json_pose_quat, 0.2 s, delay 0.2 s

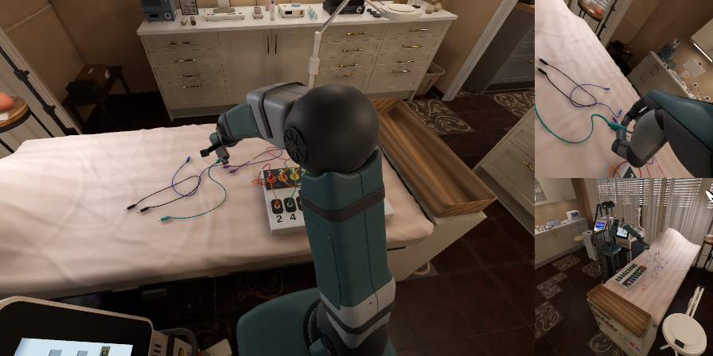R 599 185 246, 0 0 -100, 95 30 0, 1, tips 18 34 107, 19 56 108, 6 45 63. Base. Head -12 49. Camera 16 157 798, 64 -14 -75, -21 -98 0
{"arm": {"position": [0.599, 0.185, 0.246], "rotation": [0.001, -0.593, -0.805, 0.000], "gripper": 0.001, "thumb": [0.018, 0.034, 0.107], "index": [0.019, 0.056, 0.108], "middle": [0.006, 0.045, 0.063]}, "base": [0.000, 0.000, 0.000], "head": [-0.214, 0.854]}

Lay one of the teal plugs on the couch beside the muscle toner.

{"arm": {"position": [0.600, 0.141, 0.159], "rotation": [-0.001, -0.622, -0.783, -0.001], "gripper": 0.000, "thumb": [0.018, 0.038, 0.105], "index": [0.020, 0.051, 0.105]}}
